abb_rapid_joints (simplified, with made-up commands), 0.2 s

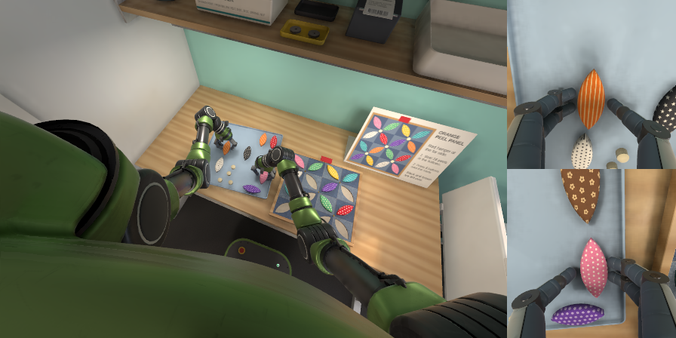R joints -33 19 69 37 -69 113, 499 122 21, 0 0 -100, 4 -100 0, 44, tips 0 -31 145, 12 30 146, -12 30 146. L joints 24 29 54 38 -94 73, 594 372 21, 0 0 -100, 13 -99 0, 45, tips 0 32 146, 12 -30 147, -12 -30 146. Torso joints 695. Base. Camera 95 24 882, 43 16 -89, 35 -94 0
T_ROB_R: MoveAbsJ [-32.7,19.0,69.0,36.5,-69.2,113.0], v10, fine, tool0;
T_ROB_R: g_MoveTo 44.5;
T_ROB_R: Set_thumb [0.0,-31.3,145.1];
T_ROB_R: Set_index [11.5,30.4,146.5];
T_ROB_R: Set_middle [-11.5,30.2,146.4];
T_ROB_L: MoveAbsJ [23.6,28.5,54.4,38.2,-94.4,73.1], v10, fine, tool0;
T_ROB_L: g_MoveTo 44.6;
T_ROB_L: Set_thumb [0.0,31.5,145.6];
T_ROB_L: Set_index [11.5,-30.4,146.7];
T_ROB_L: Set_middle [-11.5,-29.9,146.4];
Set_torso [695.4];
Set_base [0.0,0.0,0.0];

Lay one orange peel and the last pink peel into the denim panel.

T_ROB_R: g_MoveTo 36.4;
T_ROB_R: Set_thumb [0.0,-27.3,145.1];
T_ROB_R: Set_index [11.5,25.4,146.5];
T_ROB_R: Set_middle [-11.5,25.2,146.4];
T_ROB_L: g_MoveTo 35.6;
T_ROB_L: Set_thumb [0.0,26.5,145.6];
T_ROB_L: Set_index [11.5,-25.4,146.7];
T_ROB_L: Set_middle [-11.5,-24.9,146.4];
